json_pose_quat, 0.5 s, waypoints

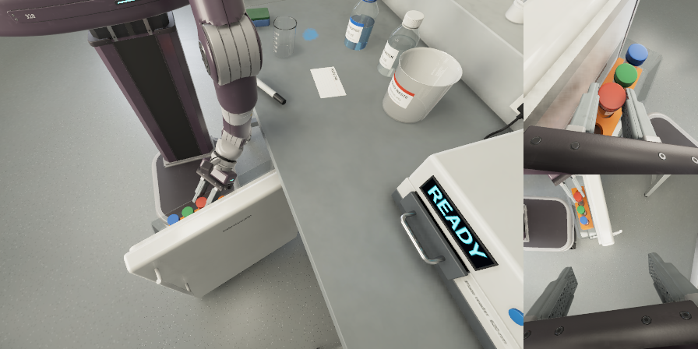R 484 -143 1065, 5 29 -96, 97 21 11, 94. L 364 73 666, 43 -62 -66, -82 -57 1, 32. Camera 704 160 1344, -48 13 -87, 28 96 -2
{"right": {"position": [0.484, -0.143, 1.065], "rotation": [0.072, -0.615, -0.775, -0.129], "gripper": 0.094}, "left": {"position": [0.364, 0.073, 0.666], "rotation": [0.192, 0.810, -0.420, 0.363], "gripper": 0.032}}

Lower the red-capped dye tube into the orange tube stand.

{"left": {"position": [0.364, 0.073, 0.654], "rotation": [0.191, 0.810, -0.420, 0.362], "gripper": 0.027}}
